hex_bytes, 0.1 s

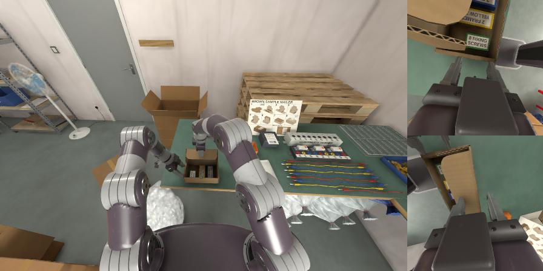R -13 637 521, 2 99 17, 2 -17 98, 52. L -139 762 459, 47 88 -1, -3 0 -100, 59. Base. Camera 837, 0 70 71, 100 0 0

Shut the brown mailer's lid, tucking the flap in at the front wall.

7FF77183582C7FF7FF71C8008008008008008005DF800800800
